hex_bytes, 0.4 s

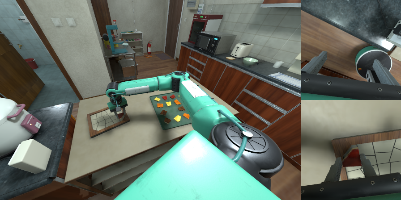R -204 544 450, 0 100 0, -85 0 -53, 44. L -637 371 -14, 0 100 0, 79 0 61, 110. Base. Head -37 42. Camera 1427, 0 67 74, 100 0 0

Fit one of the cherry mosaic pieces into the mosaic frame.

8017FA8438058017E5B14800800800800800800000800800800800800
